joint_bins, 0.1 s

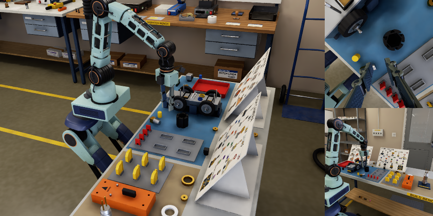R joints 14 7 7 115 -1 58 -71, 420 -52 113, 0 1 -100, 90 -44 -1, 33. Torso joints 245. Base. Camera 877 -1221 848, -33 79 -51, 93 37 -3

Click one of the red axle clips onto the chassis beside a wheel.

135 125 125 136 128 122 101 67 128 128 128 128
